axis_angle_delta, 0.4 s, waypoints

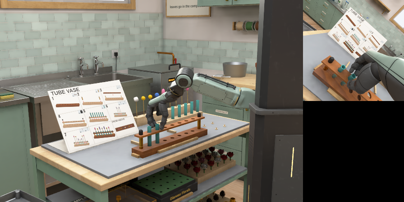R 204 460 129, 5 3 -100, 64 76 6, 26, tips 20 34 149, 31 79 150, 8 79 150, -13 50 72. Base. Camera -1382 484 592, 98 0 -22, 0 -100 -1

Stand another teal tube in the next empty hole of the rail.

position: 0.0 0.0 1.4; rotation: 0.09 1.00 0.01 0.5; gripper: 2.7; thumb: 0.0 -0.1 0.0; index: -0.1 0.0 0.0; middle: 0.1 0.0 0.0; ring: 0.0 -0.2 0.8
base: 0.0 0.0 0.0
